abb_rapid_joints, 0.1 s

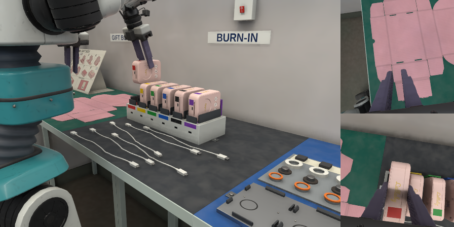R joints 107 0 -106 62 -87 80 -104, 606 -4 234, 32 -9 -94, -27 -96 1, 41. L joints 103 50 -98 114 -95 101 -44, 443 282 210, 12 29 -95, 96 -27 4, 19. Torso joints 388. Base. Camera -327 -685 349, 82 50 -28, 52 -86 0
T_ROB_R: MoveAbsJ [106.8,0.3,-105.7,61.5,-87.0,79.9,-104.2], vmax, fine, tool0;
T_ROB_R: g_MoveTo 41.4;
T_ROB_L: MoveAbsJ [103.0,49.9,-97.6,113.7,-95.2,100.8,-43.5], vmax, fine, tool0;
T_ROB_L: g_MoveTo 19.2;
Set_torso [387.9];
Set_base [0.0,0.0,0.0];

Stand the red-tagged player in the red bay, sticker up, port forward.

T_ROB_R: MoveAbsJ [103.8,-0.5,-107.2,63.2,-89.1,77.0,-101.0], vmax, fine, tool0;
T_ROB_R: g_MoveTo 31.5;
T_ROB_L: MoveAbsJ [103.1,49.9,-97.6,113.8,-95.2,100.8,-43.4], vmax, fine, tool0;
